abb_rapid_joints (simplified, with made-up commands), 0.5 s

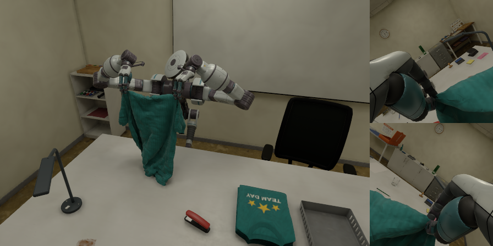R joints 145 53 -65 115 71 -85 51, 711 -169 540, 37 7 -93, 91 16 38, 0, tips 22 53 151, 27 72 155, 6 65 153. L joints 139 51 -58 115 68 -90 50, 709 178 539, 37 -5 -93, -92 14 -38, 0, tips 21 -56 150, 29 -71 155, 6 -61 152. Torso joints 291. Base. Camera 1900 529 1051, -85 -22 -49, -26 97 1
T_ROB_R: MoveAbsJ [145.4,52.9,-65.4,114.8,71.2,-85.0,51.3], v10, fine, tool0;
T_ROB_R: g_MoveTo 0.0;
T_ROB_R: Set_thumb [22.1,53.4,151.1];
T_ROB_R: Set_index [26.9,71.9,154.6];
T_ROB_R: Set_middle [6.0,65.2,152.7];
T_ROB_L: MoveAbsJ [139.5,51.4,-57.7,115.4,67.9,-90.4,50.2], v10, fine, tool0;
T_ROB_L: g_MoveTo 0.0;
T_ROB_L: Set_thumb [20.8,-55.7,149.7];
T_ROB_L: Set_index [29.5,-71.3,154.8];
T_ROB_L: Set_middle [6.2,-61.4,151.6];
Set_torso [291.3];
Set_base [0.0,0.0,0.0];

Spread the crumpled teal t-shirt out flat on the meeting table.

T_ROB_R: MoveAbsJ [151.8,49.3,-63.2,106.6,71.7,-86.8,47.1], v300, fine, tool0;
T_ROB_R: Set_thumb [25.1,79.5,138.9];
T_ROB_R: Set_index [28.8,49.3,145.4];
T_ROB_R: Set_middle [6.6,57.6,148.8];
T_ROB_L: MoveAbsJ [146.4,47.7,-55.5,107.1,68.1,-91.8,45.8], v300, fine, tool0;
T_ROB_L: Set_thumb [25.1,-78.6,138.8];
T_ROB_L: Set_index [28.9,-48.4,144.8];
T_ROB_L: Set_middle [6.6,-55.9,148.8];
Set_torso [292.5];
Set_base [0.1,-0.1,0.0];
